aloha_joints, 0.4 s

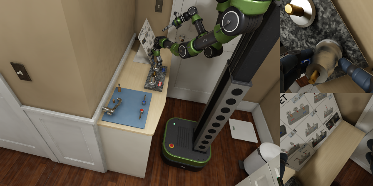R joints 51 -15 138 44 -88 82, 390 -467 317, 46 -45 -77, -71 -71 0, 126, tips 0 -75 146, 12 74 147, -12 74 147. L joints -51 35 43 -6 -53 -166, 447 -237 77, -20 16 -97, 74 -62 -26, 41, tips 0 28 144, 12 -30 146, -12 -30 146. Torso joints 813. Base. Camera 333 1028 988, 13 -69 -71, -97 -24 5
[-0.898, 0.616, 0.743, -0.105, -0.932, -2.890, 0.32, 0.000, 0.028, 0.144, 0.012, -0.030, 0.146, -0.012, -0.030, 0.146, 0.890, -0.255, 2.407, 0.766, -1.540, 1.429, 1.00, 0.000, -0.075, 0.146, 0.012, 0.074, 0.147, -0.012, 0.074, 0.147, 0.813, 0.000, 0.000, 0.000]

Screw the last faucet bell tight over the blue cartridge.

[-0.899, 0.637, 0.710, -0.349, -1.092, -2.166, 0.35, 0.000, 0.031, 0.145, 0.012, -0.030, 0.146, -0.012, -0.030, 0.147, 0.890, -0.255, 2.407, 0.766, -1.540, 1.429, 1.00, 0.000, -0.075, 0.146, 0.012, 0.074, 0.147, -0.012, 0.074, 0.147, 0.813, 0.000, 0.000, 0.000]
